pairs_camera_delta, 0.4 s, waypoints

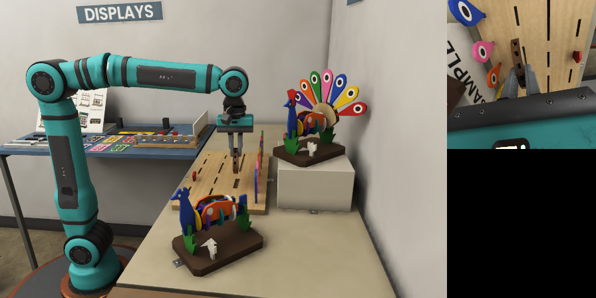R 40 11 1004, 3 94 35, -99 0 11, 14. Camera 1351, -4 -94 -35

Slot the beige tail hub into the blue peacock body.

position x=-7 y=+2 z=-177 rotation rx=-1.3 ry=-23.6 rz=-9.1 grip=-13
